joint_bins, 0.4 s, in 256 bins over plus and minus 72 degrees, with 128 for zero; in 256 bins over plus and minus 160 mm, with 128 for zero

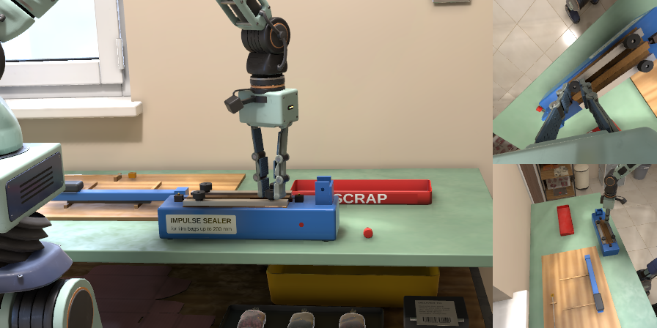R joints 63 44 16 98 -18 41 -11, 356 -401 103, -1 0 -100, 44 90 0, 23. Torso joints 418. Base. Camera -1110 -612 504, 96 17 -23, 16 -99 -5

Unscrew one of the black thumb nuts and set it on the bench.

143 133 149 128 106 133 59 25 127 128 128 128
